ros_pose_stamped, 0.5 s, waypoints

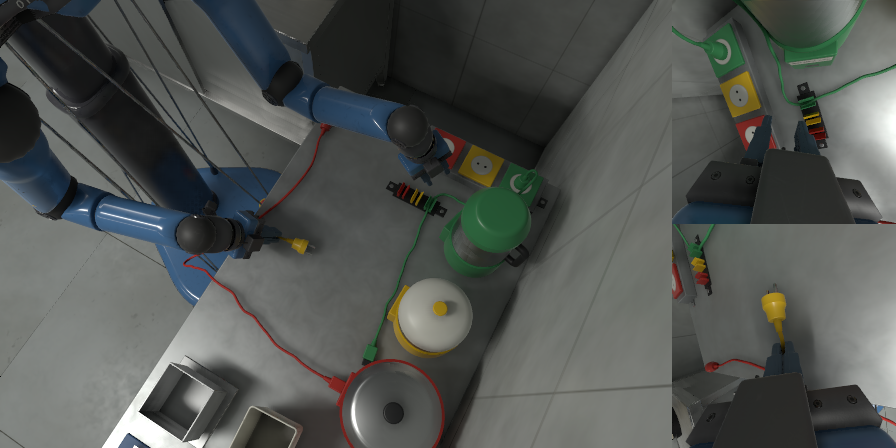R 355 -58 50, 34 49 -80, 0 -85 -52, 5. L 613 227 124, 31 19 -93, -48 -81 -33, 35. Base. Camera 701 -285 1174, -20 27 -94, 86 51 -4
right_pose: {position: {x: 0.3548, y: -0.0585, z: 0.0498}, orientation: {x: -0.948, y: 0.048, z: -0.165, w: 0.269}}
right_gripper: {position: 0.0054}
left_pose: {position: {x: 0.6130, y: 0.2268, z: 0.1237}, orientation: {x: -0.944, y: 0.273, z: -0.124, w: 0.137}}
left_gripper: {position: 0.0345}
base: {forward: 0.0000, left: 0.0000, turn_left: 0.000}

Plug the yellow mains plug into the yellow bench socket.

right_pose: {position: {x: 0.4257, y: -0.0192, z: 0.1176}, orientation: {x: -0.903, y: -0.007, z: -0.142, w: 0.406}}
right_gripper: {position: 0.0059}
left_pose: {position: {x: 0.5784, y: 0.1849, z: 0.1478}, orientation: {x: -0.805, y: 0.509, z: -0.202, w: 0.228}}
left_gripper: {position: 0.0375}
